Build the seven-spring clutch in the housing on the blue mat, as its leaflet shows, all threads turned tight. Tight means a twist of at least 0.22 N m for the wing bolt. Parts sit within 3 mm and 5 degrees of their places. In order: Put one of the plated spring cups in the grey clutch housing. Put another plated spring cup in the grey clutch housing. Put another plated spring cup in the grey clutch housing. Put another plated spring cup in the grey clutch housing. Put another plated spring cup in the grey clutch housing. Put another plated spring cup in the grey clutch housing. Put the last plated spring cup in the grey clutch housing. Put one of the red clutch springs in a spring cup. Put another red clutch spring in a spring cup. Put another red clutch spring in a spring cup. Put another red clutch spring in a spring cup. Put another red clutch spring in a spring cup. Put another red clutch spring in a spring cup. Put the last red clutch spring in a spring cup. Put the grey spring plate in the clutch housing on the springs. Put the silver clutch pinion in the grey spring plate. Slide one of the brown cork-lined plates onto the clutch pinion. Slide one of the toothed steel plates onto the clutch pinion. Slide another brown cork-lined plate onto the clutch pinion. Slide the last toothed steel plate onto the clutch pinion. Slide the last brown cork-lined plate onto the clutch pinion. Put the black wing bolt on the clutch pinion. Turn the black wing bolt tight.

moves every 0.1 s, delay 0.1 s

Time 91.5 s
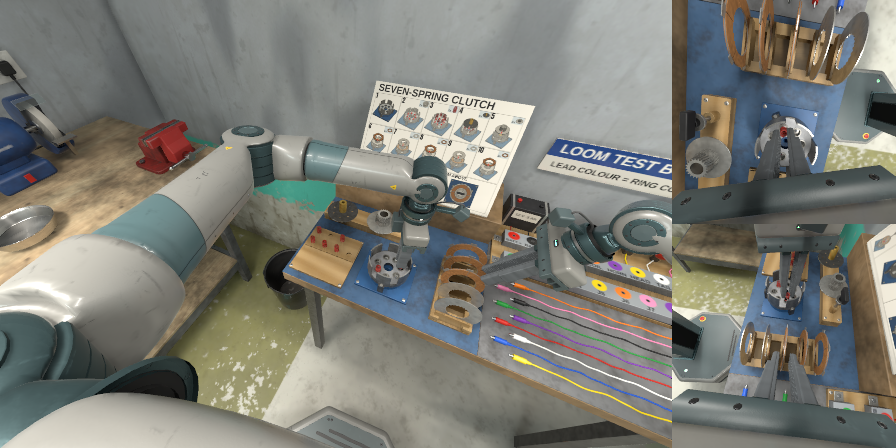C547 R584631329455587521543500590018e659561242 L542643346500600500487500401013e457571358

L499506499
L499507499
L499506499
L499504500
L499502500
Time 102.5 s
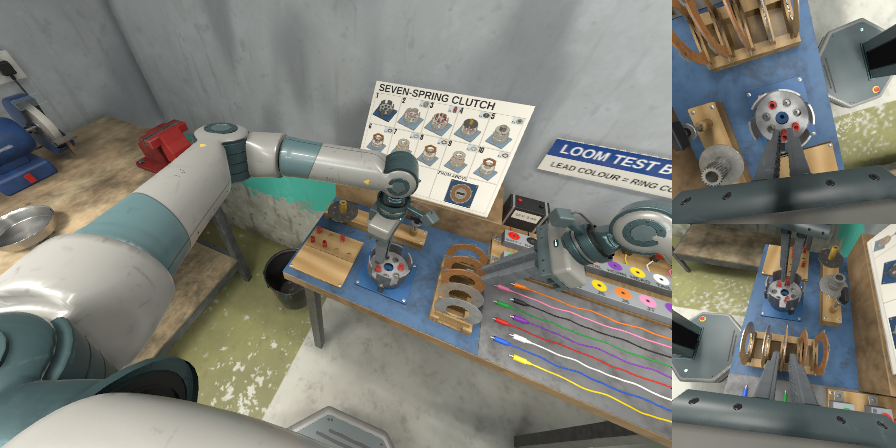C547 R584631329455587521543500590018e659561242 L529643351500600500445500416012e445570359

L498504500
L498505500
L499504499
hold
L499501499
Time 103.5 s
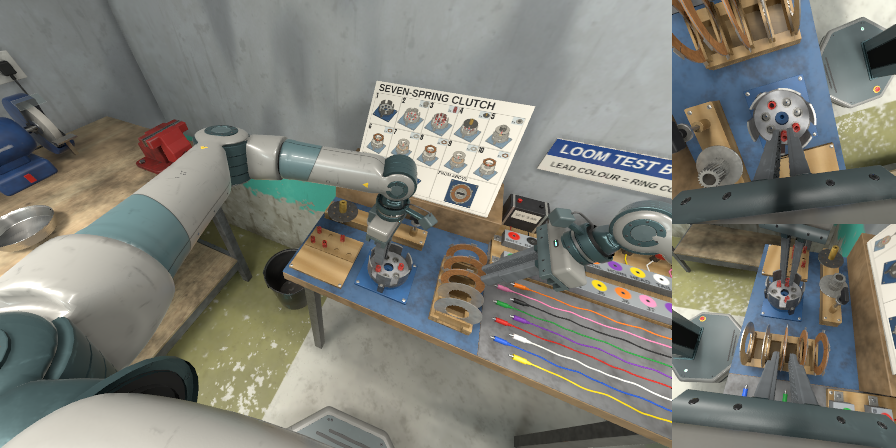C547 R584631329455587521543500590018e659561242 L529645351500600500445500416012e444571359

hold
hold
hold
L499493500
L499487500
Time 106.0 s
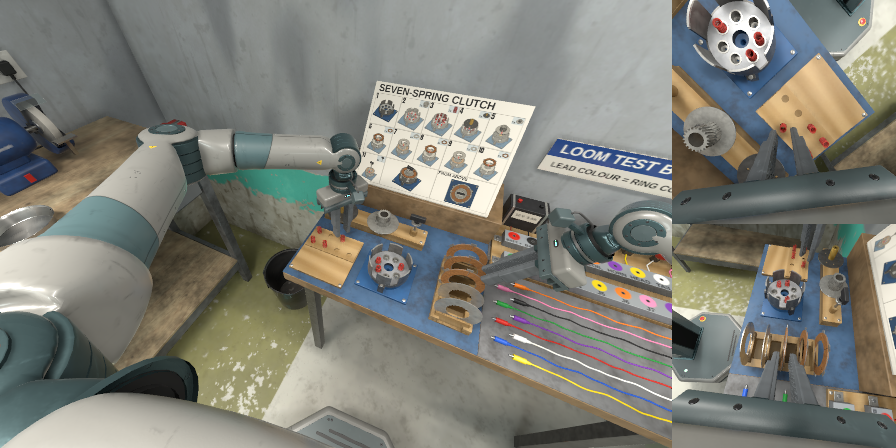C547 R584631329455587521543500590018e659561242 L503649378500600500414500449024e421569357

L500503499
L500507499
L501510498
L500511498
L500508498
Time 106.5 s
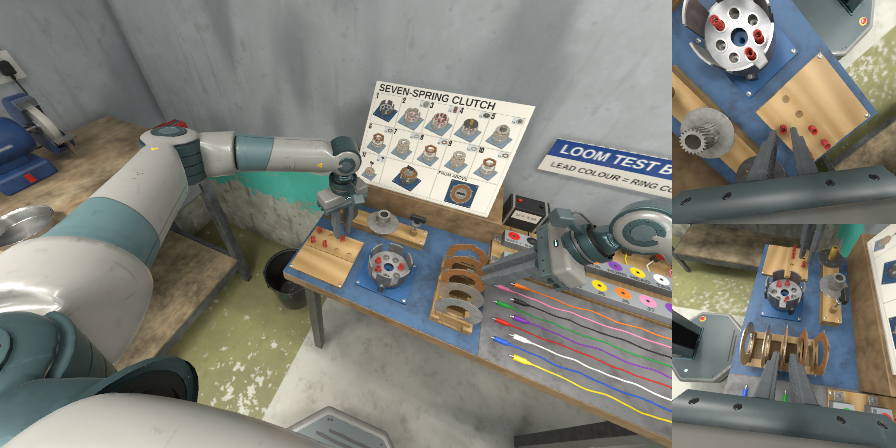C547 R584631329455587521543500590018e659561242 L504651377500600500414500449024e422570357

hold
L500502499
L500500499500500500484
hold
hold
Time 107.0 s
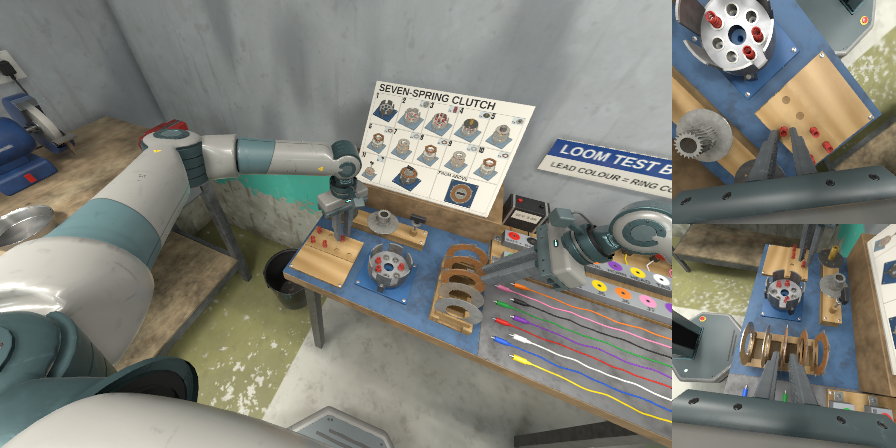C547 R584631329455587521543500590018e659561242 L504653377500600500414500449013e422571357

hold
L499498499
L499492499
L499483499
L500470499
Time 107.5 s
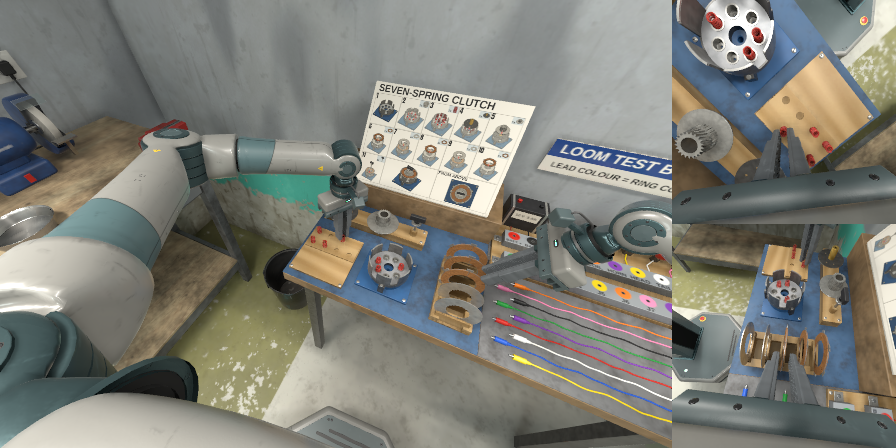C547 R584631329455587521543500590018e659561242 L504652377500600500414500449012e422571357

L502460497e502476504
L506455493e503476504
L512457486e510476505
L520464477e516484505
L529472469
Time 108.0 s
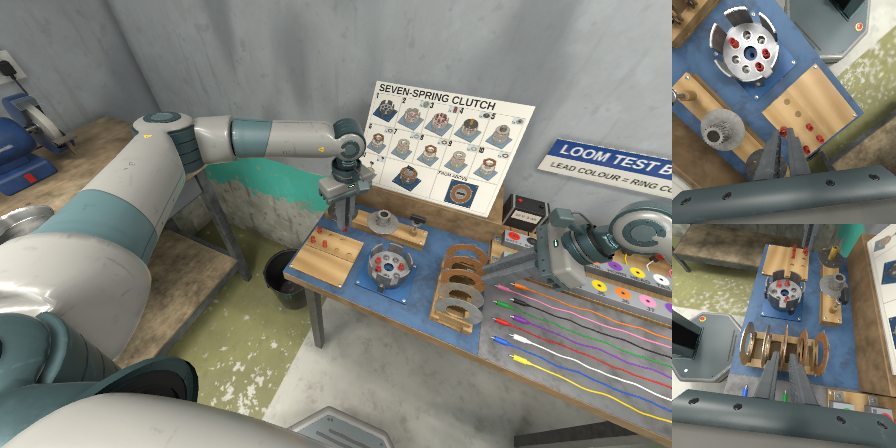C547 R584631329455587521543500590018e659562242 L506638375500600500414500448012e422564358

L537481461
L543489454
L547494449
L550498446
L550502446
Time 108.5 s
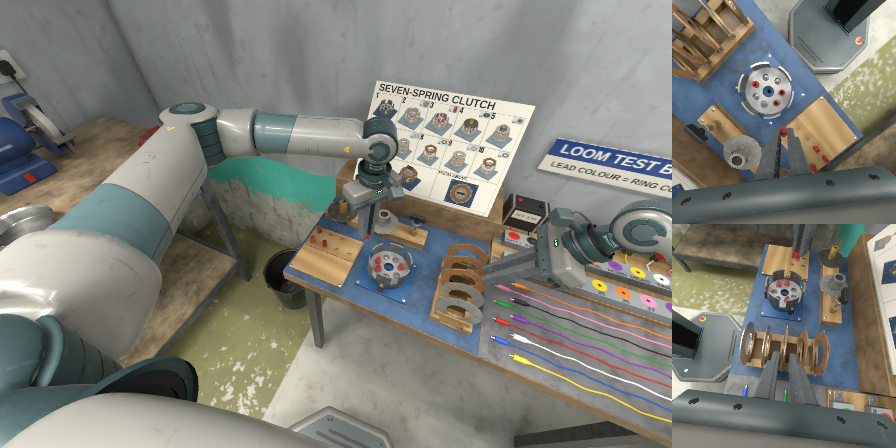C547 R584631329455587521543500590018e659561242 L521631360499600500414500449012e434561360

L547507448
L538514457
L528520468
L517524480
L508526489
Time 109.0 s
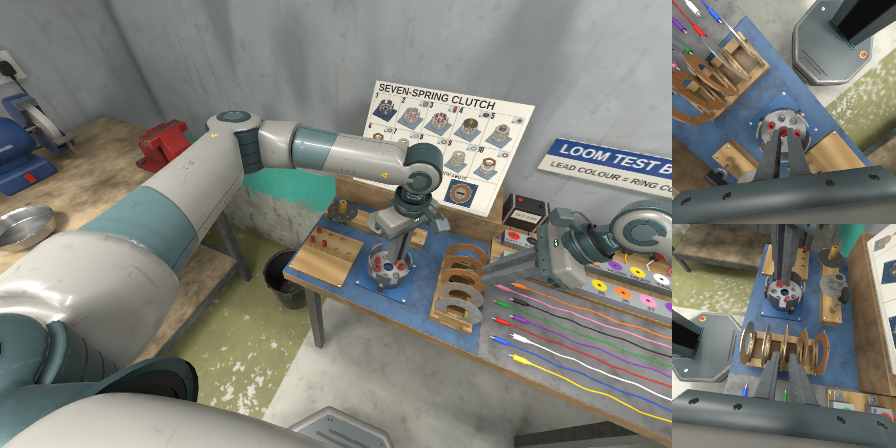C547 R584631329455587521543500590018e658561242 L536636343499600500414499449012e452564360

L503521496
L500515499
L499508499
hold
hold
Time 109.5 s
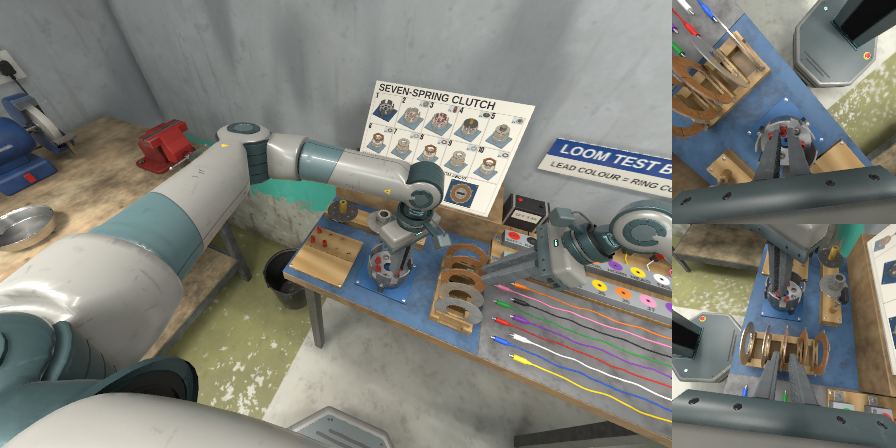C547 R584631329455587521543500590018e659561242 L538643341500600499414499449012e455569359

hold
hold
L499500500
L499501500
L499503499
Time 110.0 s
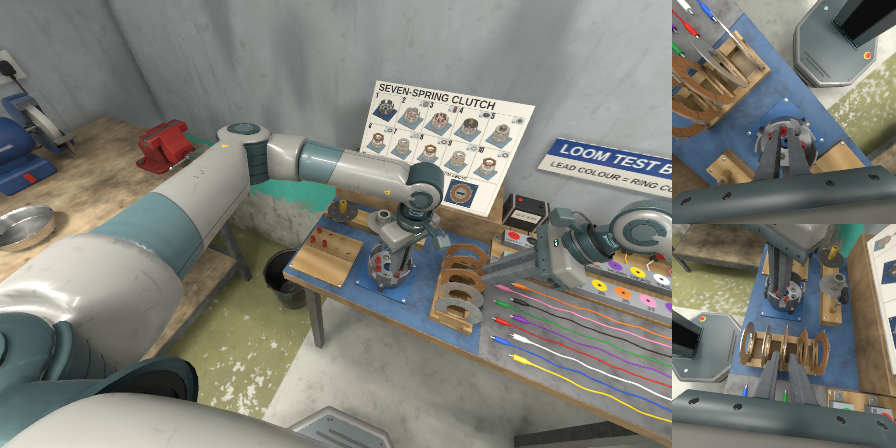C547 R584631329455587521543500590018e659561242 L538643341500600500414500449012e455570359

L499504499
L499504499
L499504499
hold
hold
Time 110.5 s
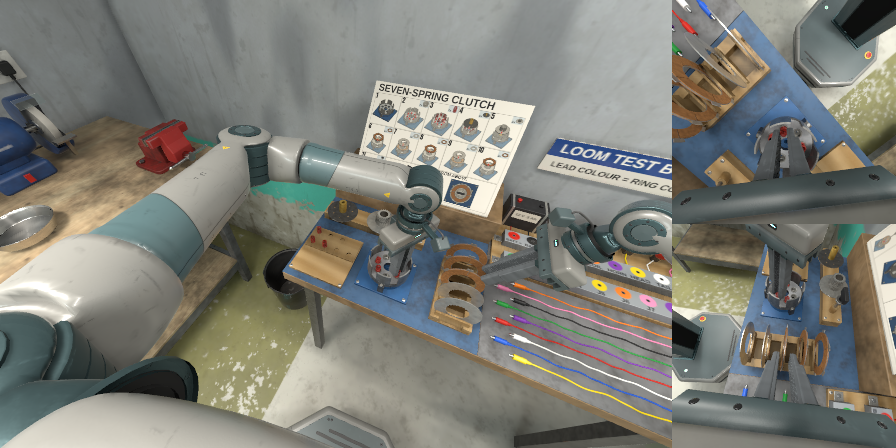C547 R584631329455587521543500590018e659561242 L538645341500600500414500449012e455570359

hold
hold
L498499500501500500510
L498499500501500500507
hold
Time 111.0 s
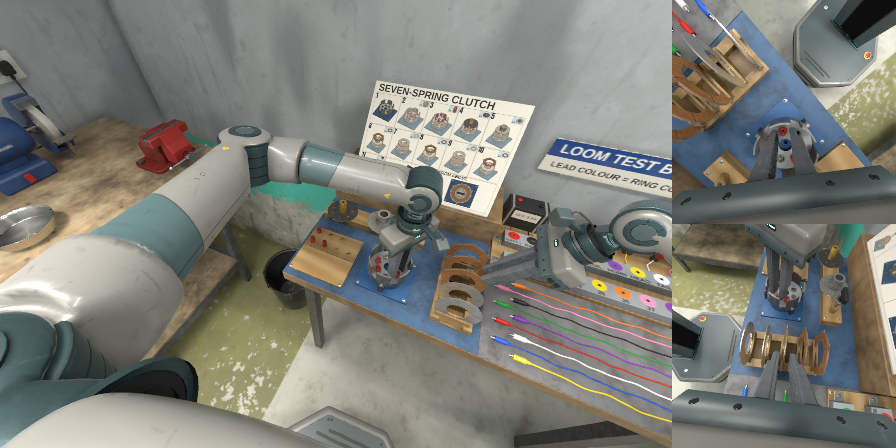C547 R584631329455587521543500590018e659561242 L538645341500600500414500449022e455571359

hold
L499496499
L499489499
L496482501500501499500
L490477505500503499503
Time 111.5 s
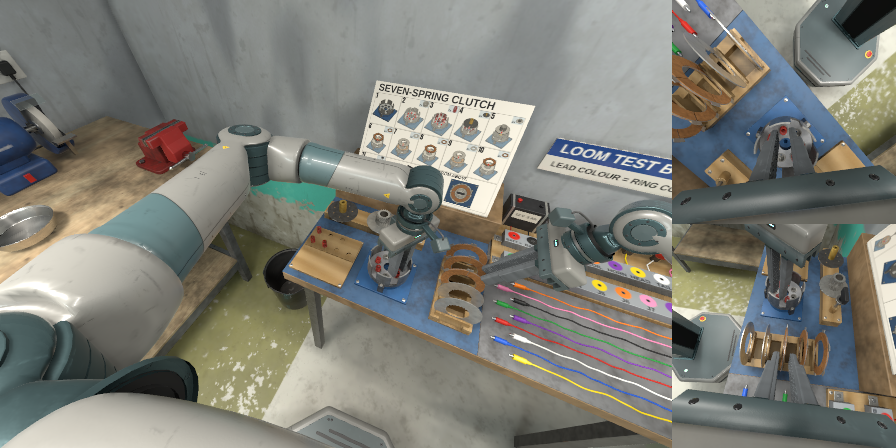C547 R584631329455587521543500590018e659561242 L538644341500600500414500449019e455570359

L479477512500506500505
L465481520500509500500
L453486527499512500500
L443492533499514500500e441487501
L439495536500515500500e438488498
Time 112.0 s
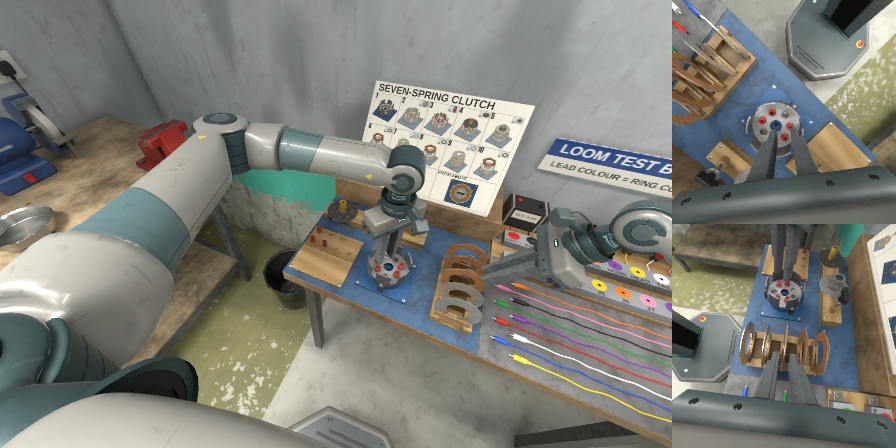C547 R584631329455587521543500590018e658561242 L528637348500600500410500457024e446565360

L437498537500515500500
L437499536500515500500
L437501536500515501500
L441504534500514501500
L447509531500513501500
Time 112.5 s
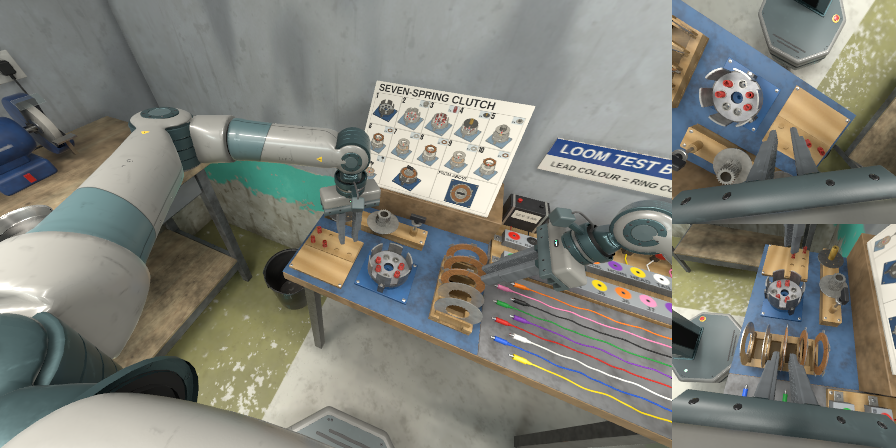C547 R584631329455587521543500590018e659561242 L505636362500600500403500476024e422562358

L457516525500511500500
L469524518500509500500
L480528511500507500500
L489527505
L495521502
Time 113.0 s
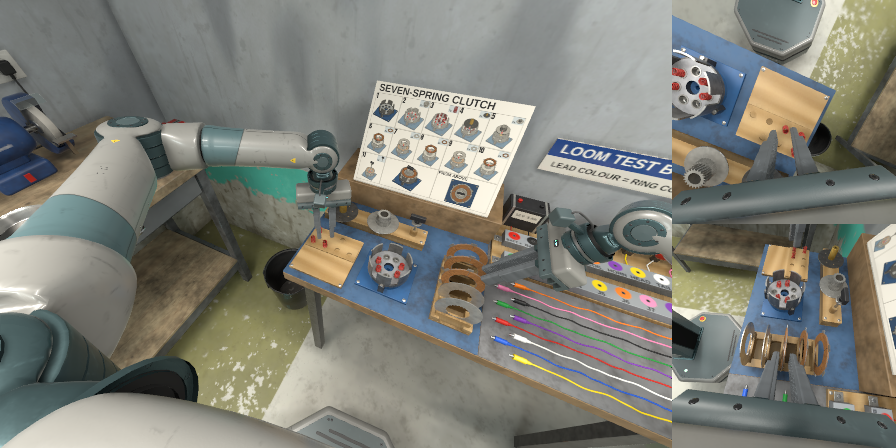C547 R585631329455587521543500590018e659561242 L492644370500600499401500489024e409564354

L497513500501501500500
hold
hold
hold
hold
